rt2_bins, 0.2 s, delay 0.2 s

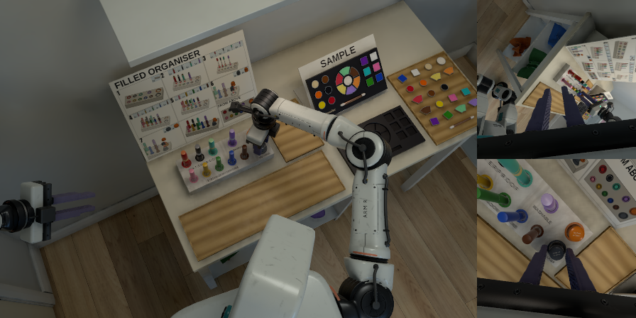R 570 -209 64, 0 0 -100, 70 -71 0, 39. L 478 291 261, 21 -62 -76, 80 -34 50, 23. Base. Camera 67 22 1284, 36 -11 -92, -31 -95 -1

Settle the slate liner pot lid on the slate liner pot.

0 128 128 142 128 128 128 168 128 128 128 128 128 128 210 128 128 128
